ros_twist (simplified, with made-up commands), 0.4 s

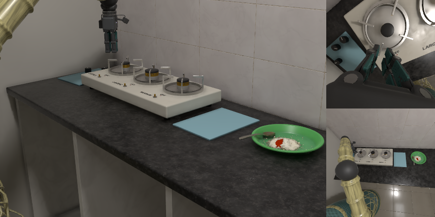R 748 265 180, 0 0 -100, -53 -85 0, 18. Base. Camera 75 -1646 597, 41 85 -34, 90 -44 -2

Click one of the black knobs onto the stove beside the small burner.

twist: {linear: {x: 0.001, y: 0.000, z: 0.030}, angular: {x: 0.00, y: 0.00, z: 0.00}}
gripper: {position: 0.018}
cmd_vel: {linear: {x: 0.000, y: 0.000}, angular: {z: 0.000}}
